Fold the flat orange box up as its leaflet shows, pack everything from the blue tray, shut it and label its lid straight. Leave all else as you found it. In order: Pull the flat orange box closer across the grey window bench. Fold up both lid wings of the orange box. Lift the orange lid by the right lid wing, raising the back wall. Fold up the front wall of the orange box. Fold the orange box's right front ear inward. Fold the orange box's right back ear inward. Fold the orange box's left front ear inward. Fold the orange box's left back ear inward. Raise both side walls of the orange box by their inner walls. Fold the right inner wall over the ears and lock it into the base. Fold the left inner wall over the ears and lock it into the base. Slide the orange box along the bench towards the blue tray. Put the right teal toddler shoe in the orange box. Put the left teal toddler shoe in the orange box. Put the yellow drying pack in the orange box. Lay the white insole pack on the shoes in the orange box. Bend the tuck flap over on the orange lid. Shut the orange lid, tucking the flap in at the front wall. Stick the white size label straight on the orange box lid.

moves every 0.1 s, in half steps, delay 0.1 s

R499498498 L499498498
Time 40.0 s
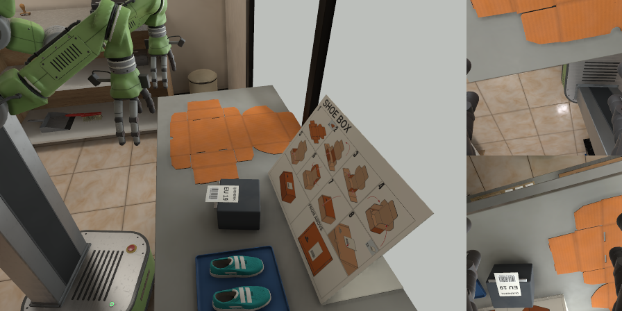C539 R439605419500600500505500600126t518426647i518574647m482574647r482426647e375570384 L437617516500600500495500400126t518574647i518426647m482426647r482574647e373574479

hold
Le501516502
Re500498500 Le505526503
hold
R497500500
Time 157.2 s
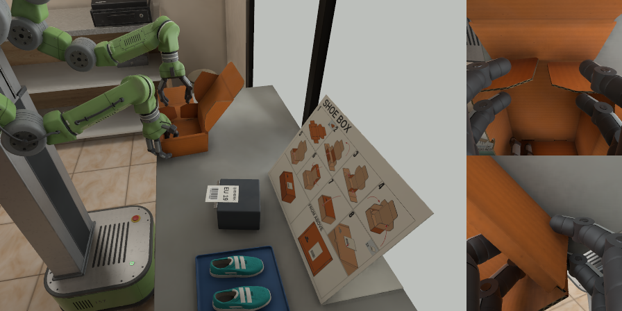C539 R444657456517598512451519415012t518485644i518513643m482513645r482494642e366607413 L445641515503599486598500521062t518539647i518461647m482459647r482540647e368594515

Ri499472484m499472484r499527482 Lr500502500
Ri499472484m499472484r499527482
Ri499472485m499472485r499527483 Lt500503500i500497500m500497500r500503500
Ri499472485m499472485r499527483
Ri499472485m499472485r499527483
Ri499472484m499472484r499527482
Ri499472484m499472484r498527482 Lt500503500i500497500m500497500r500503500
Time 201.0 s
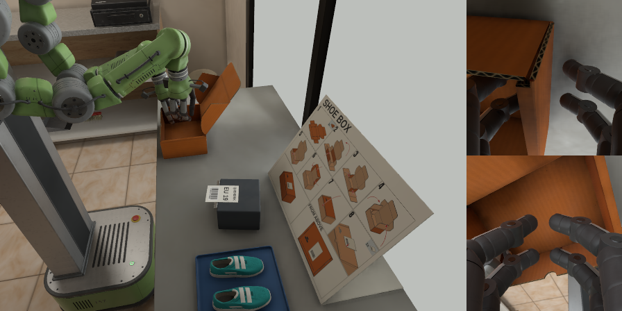C539 R460632471499599514473513405011t518486646i518513646m482514647r482486646e395593428 L444656508524596488484516598030t518523646i518477647m482477646r482523646e355617513

R505492441491534505500t500497500i500503500m500503500r500497500 L513472497515500527500t500498500i500504500m500503500r500497500
R503492441490536503500t500494500i500506500m500506500r500494500 L512474498512502524500t500501502i500499502m500498502r500502502
R501492442490536503500t500498500i500503500m500503500r500497500e493478488 L509478498508500519500t500497501i500503501m500503501r500498501e534480497
R501492442490534503500t500495500i500506500m500505500r500495500 L503488497505500512500t500496501r500497501
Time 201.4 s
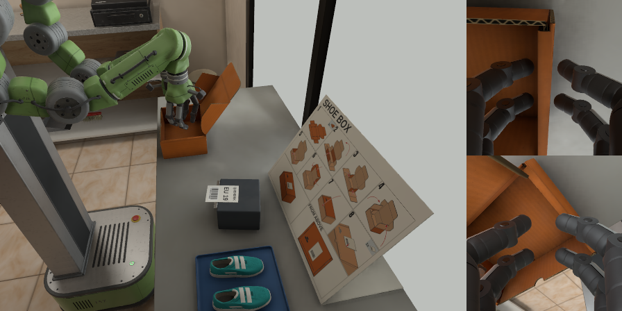C539 R461630458499600507448506414022t518481646i518519647m482519647r482481646e394591425 L446651508506600498483503599020t518519646i518483646m482482646r482518646e369612513

R501492442491534505500t500497500i500503500m500503500r500497500 Lt500494500i500505500m500505500r500496500
R503492441491536505500t500495500i500505500m500506500r500495500 Lt500495500m500504500r500495500
R506490445491536505500t500498500i500502500m500503500r500497500 L498500501t500496498i500506498m500506498r500495498
R514490454495534507500t500495500i500505500m500505500r500495500 Lt500491496i500513495m500512495r500488495
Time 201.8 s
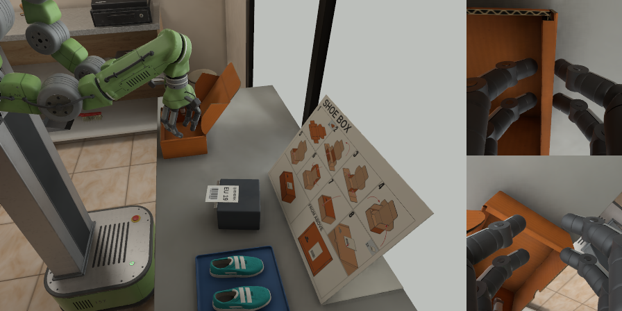C539 R462628445497600502428499431032t518476646i518524647m482524647r482476646e393587423 L446649508500600500483500599011t518514647i518487647m482486647r482515646e373610512

R527486467502534506500t500497500i500503500m500502500r500497500 Lt500499500i500501500m500501500r500499500
R544484490511530507500t500495500i500505500m500505500r500495500
R557482512519526505500t500498500i500503500m500503500r500497500 Lt500496498i500506497m500505498r500494498
R564480530525524505500t500497500i500504500m500504500r500496500e567488499 Lt500491496i500513494m500512495r500487495
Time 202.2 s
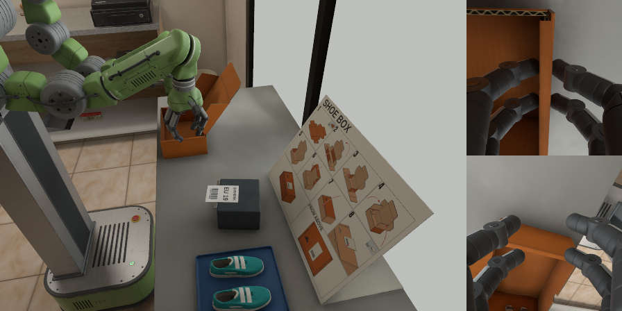C539 R468626439492600505413496450041t518471646i518528647m482528647r482472646e399584422 L446649508500600500483500599008t518512647i518488647m482488646r482513646e373610512

R562480534527522504500t500498500e561482498 Lt500493497i500511496m500510496r500490496
R539486522517512502500 Lt500495498i500509497m500508497r500492497
R512494508507504499500 Li500508497
Lm500507497r500493497
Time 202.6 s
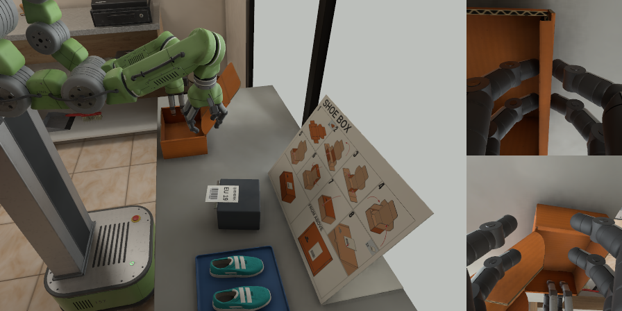C539 R480622445490597522407499463047t518468646i518532647m482532647r482468646e412581421 L447649508500600500483500599005t518511646i518490646m482490645r482511646e373610512

R496498501 Lt500496498i500507497m500506497r500494497
Lm500506498r500494498
Li500506497m500505498
L497498500t500494498i500508497m500507498r500492497
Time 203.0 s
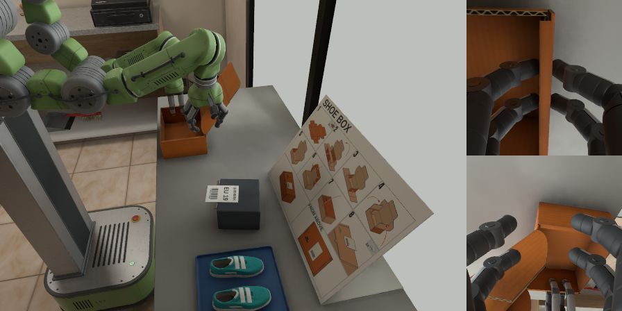C539 R480622445491597523407500463048t518468646i518532647m482532647r482468646e412582421 L446649508500600500483500599006t518511646i518490646m482490645r482512646e373610512

Li500509496m500508496r500490496
Lt500493497i500510496m500509496
Lt500494497i500509496r500491496
Lt500495498i500508497m500507498r500492497
hold
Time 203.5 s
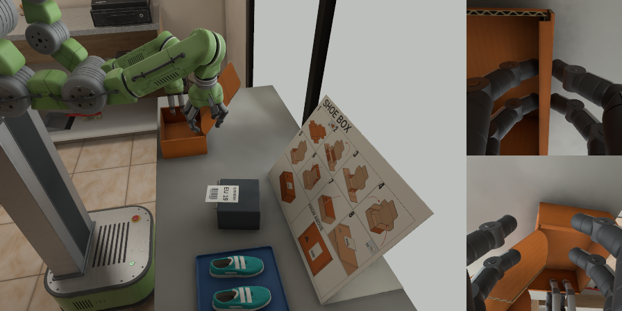C539 R480622445491597523407500463048t518468646i518532647m482532647r482468646e412582421 L446649508500600500483500599005t518511646i518490646m482490645r482511646e373610512

R495498504
R492494512
R487492519500498500500e492492506 Lm500507497
R484492524e491488508 Li500507497m500506497r500493497e500500500
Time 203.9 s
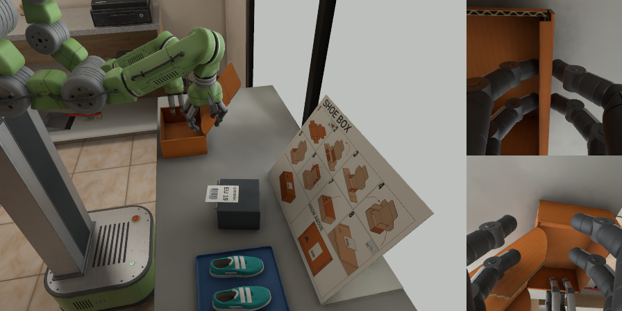C539 R479622447491597523407500463048t518468646i518532647m482532647r482468646e411582422 L446649508500600500483500599006t518511646i518490646m482490646r482511646e373610512

R483492527 Lt500496498
R485494528
R491494523
Lt500494498i500508497m500507497r500491496
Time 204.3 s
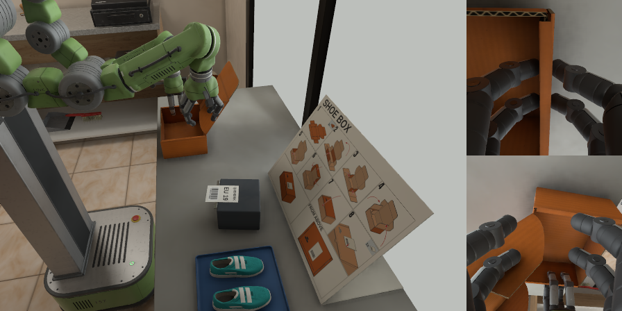C539 R476620452491597522407500462048t518468646i518532647m482532647r482468646e409580423 L446649508500600500483500599006t518511646i518490646m482490645r482512646e373610512

R501500494 Lt500493497i500510496m500509496r500489495
R505502478
R509502467 L497498500
R512502464 Lr500490496
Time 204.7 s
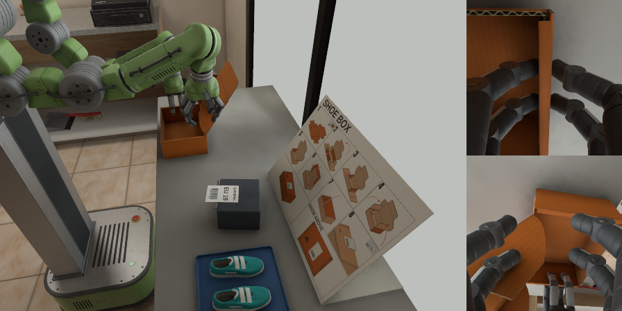C539 R477621450491597523407500462048t518468646i518532647m482532647r482468646e409580423 L446649508500600500483500599005t518511646i518490646m482490645r482511645e373610512

R508502472
hold
hold
R497498500
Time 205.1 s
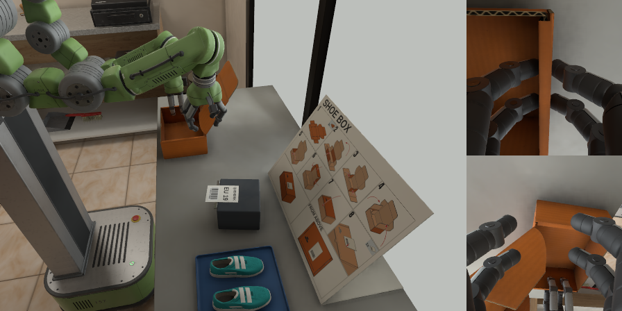C539 R479621445490597523407500462048t518468646i518532647m482532647r482468646e411580421 L446649508500600500483500599005t518511646i518490646m482490645r482511645e372610512

hold
hold
R494502474497516500500t500499500i500501500m500501500r500499500 L502500477
R491506445493530501500t500498500i500502500m500502500 L507500458
R488510432491536502500 L508498447
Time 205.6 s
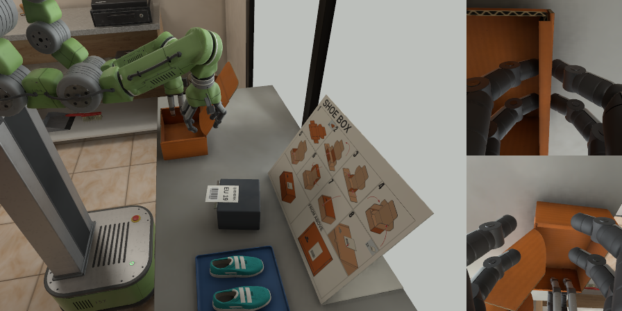C539 R478622442492597522405499470049t518468646i518532647m482532647r482468646e410580421 L447649505500600500483500599005t518511646i518490646m482490645r482511645e373610512

R489510431491536502500t500498500i500502500m500502500r500498500 L508496447
R489508434490536501500 L508498447
R490508435490536501500t500498500i500502500m500502500r500498500 L509498448
R490508438491536502500t500499500 L509498451
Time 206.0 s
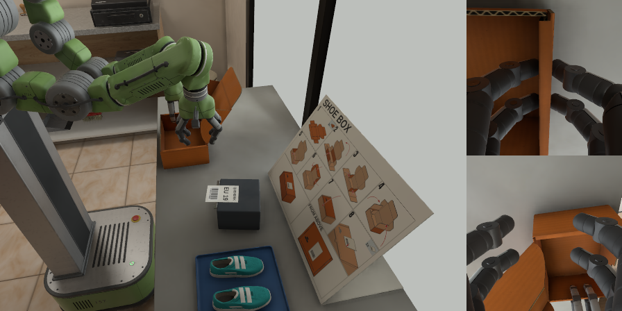C539 R477624427497598517400498496052t518466646i518534647m482534647r482466646e405583417 L449649494500600500483500599005t518511646i518490646m482490645r482511645e376610509

R490508435491536502500t500498500i500502500m500502500r500498500 L507500450
R490508435491536502500t500499500 L507498450499498498500
R490508435490536501500t500498500i500502500m500502500r500498500 L507498450
R489508436488536502500 L507498450
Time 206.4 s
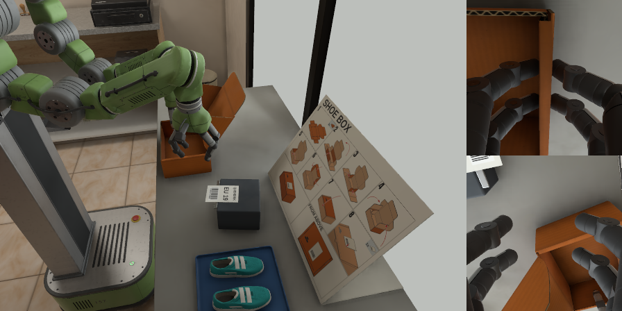C539 R475626413500599512403497523056t518464646i518536647m482536647r482464646e402586413 L451649483501600500482500598005t518511646i518490646m482490645r482511645e380609506

R489508436490534503500t500498500i500502500m500502500r500498500 L507498450
R490508435491534502500e497502487 L507498450
R492508434490536501500m500502500r500498500e497502487 L507498450
R490508435490536501500t500499500i500501500 L507498450
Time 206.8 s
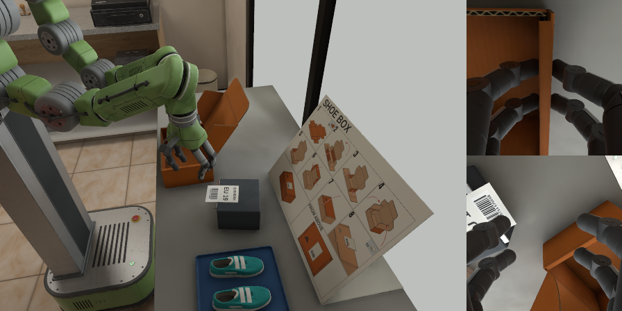C539 R473628399500600505412498548059t518462646i518537647m482537647r482463646e401587411 L453650472500600500482500598005t518511646i518490646m482490645r482511645e384609501

R490508441491534502500 L507498452
R493504464493522501500 L504498471
R495500488
hold
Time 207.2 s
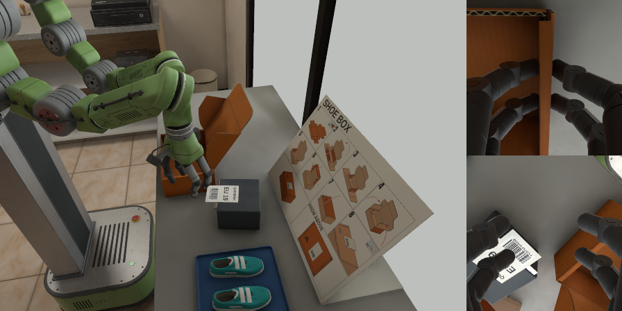C539 R472630388500600500424500564060t518462646i518538647m482538647r482462646e400588408 L455650463500600500482500598005t518511646i518490646m482490645r482511645e388608497

hold
hold
hold
R504498502500514500500 L500496500t500497499i500505498m500505498r500494498
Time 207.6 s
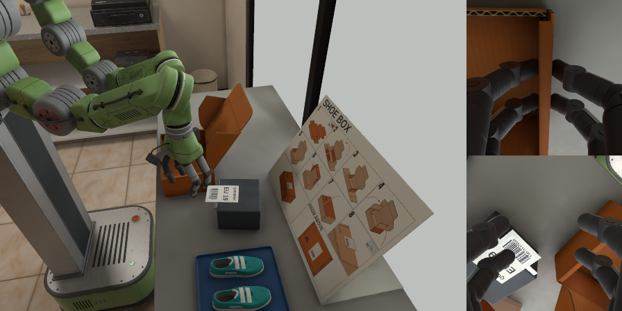C539 R472630388500600500423501564060t518462646i518538647m482538647r482462646e400588408 L455649464501600500482500598005t518511646i518490646m482490645r482511645e388608497

R511498504500528500500 L498494501t500499500i500501500m500501500r500499500
R514498504500534500500 L498494501t500501500i500499500m500499500r500501500
R514498504500534500500 Lt500502500i500498500m500498500r500502500
R514496504500534500500 Lt500502500i500498500m500498500r500502500
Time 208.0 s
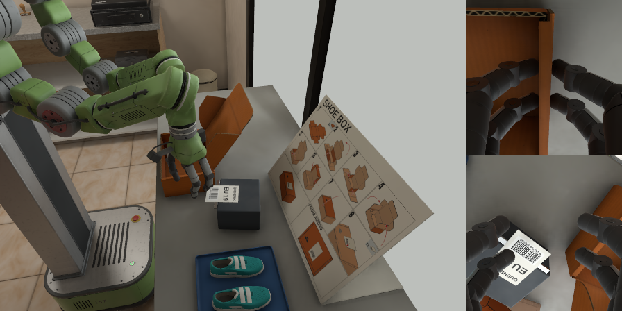C539 R475630388500600500437500578060t518462646i518538647m482538647r482462646e403589408 L455649464501600500482500598008t518512646i518488646m482489646r482513646e388608497

R512498505500534500500 L497494503t500499500i500501500m500501500r500499500
R512498505500534500500 L496470501t500504500i500495500m500495500r500504500
R514498504499534498500 L497448503t500503500i500496500m500496500r500503500
R511498504499534498500 L497438515500508500500t500509500i500490500m500490500r500509500
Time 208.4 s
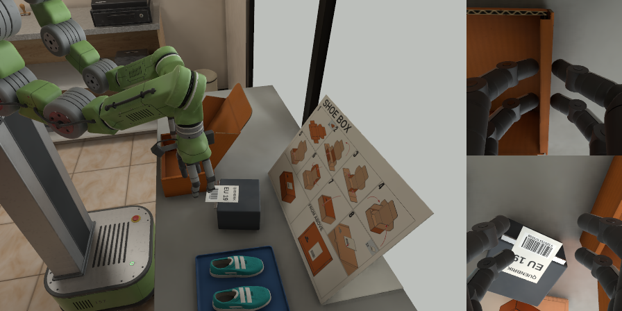C539 R478630389500600500459500591060t518462646i518538647m482538647r482462646e406590407 L455645464501600500482501598013t518515646i518486646m482486646r482515646e388607497

R511498504500534500500 L497442534502516499500t500503500i500497500m500496500r500504500
R512496505502534499500 L496458555500526497500t500507501i500493501m500493501r500508501
R512498505499532498500 L497474568500532497500t500503501i500496501m500496501r500504501
R505498503499520498500 L497482575502536496500t500509500i500491500m500491500r500509500
